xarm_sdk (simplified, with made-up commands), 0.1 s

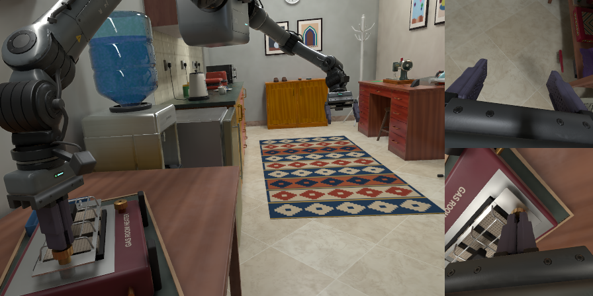R 2 -840 136, 0 0 -100, 6 -100 0, 6. L 443 139 140, 14 -73 -67, -99 -17 -3, 94. Base. Camera 403 -1167 378, -33 91 -25, 94 32 -8
right.set_servo_cartesian([1.9, -839.6, 135.8, 180.0, 0.2, 3.5])
right.set_gripper_position(50)
left.set_servo_cartesian([443.1, 139.1, 139.7, -177.6, -47.7, -82.3])
left.set_gripper_position(850)
base.move(0.0, 0.0, 0.0)

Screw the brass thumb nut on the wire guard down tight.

right.set_servo_cartesian([1.9, -839.6, 134.8, 180.0, 0.2, 31.0])
right.set_gripper_position(70)
left.set_servo_cartesian([443.1, 139.1, 139.6, -177.6, -47.7, -82.3])
base.move(0.1, 0.0, 0.0)
